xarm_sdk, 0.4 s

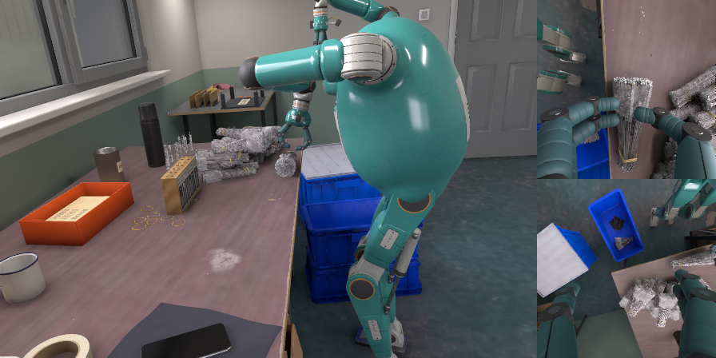R 298 -451 1141, 0 0 -100, 0 100 0, 126, tips 0 -75 146, 12 74 147, -12 74 147. L 331 -56 843, 20 24 -95, 96 16 24, 18, tips 0 18 129, 12 -17 131, -12 -17 131. Base. Camera -108 1318 1273, 34 -87 -35, -94 -34 -8
right.set_servo_cartesian([298.4, -451.3, 1141.1, -179.9, -0.1, 180.0])
right.set_gripper_position(850)
right.move_thumb(0.0, -74.9, 145.6)
right.move_index(11.5, 73.6, 146.7)
right.move_middle(-11.5, 73.6, 146.7)
left.set_servo_cartesian([331.0, -56.0, 842.7, 165.7, -11.3, 102.3])
left.set_gripper_position(118)
left.move_thumb(0.0, 18.0, 129.3)
left.move_index(11.5, -16.7, 130.9)
left.move_middle(-11.5, -16.6, 130.8)
base.move(0.0, 0.0, 0.0)

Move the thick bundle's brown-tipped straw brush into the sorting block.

right.set_servo_cartesian([298.5, -451.3, 1141.0, -179.9, -0.1, 180.0])
left.set_servo_cartesian([342.1, -41.5, 820.9, 165.7, -11.4, 101.8])
left.move_thumb(0.0, 18.1, 130.2)
left.move_index(11.5, -16.8, 130.8)
left.move_middle(-11.5, -16.7, 130.8)
base.move(0.0, -0.1, 0.0)
